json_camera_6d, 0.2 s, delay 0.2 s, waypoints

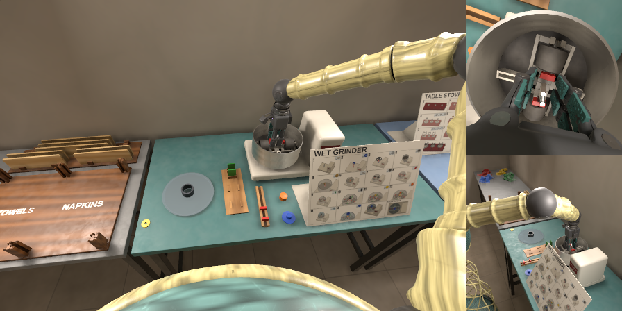R 182 -71 922, -1 69 73, -8 -73 68, 38. Base. Camera 1615, 0 -69 -72
{"arm": {"position": [0.182, -0.071, 0.922], "rotation": [-0.996, 0.056, -0.064, -0.084, -0.726, 0.682], "gripper": 0.038}, "base": [0.000, 0.000, 0.000]}

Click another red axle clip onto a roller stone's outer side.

{"arm": {"position": [0.182, -0.099, 0.893], "rotation": [-0.996, 0.065, -0.066, -0.092, -0.723, 0.685], "gripper": 0.038}, "base": [0.000, 0.000, 0.000]}
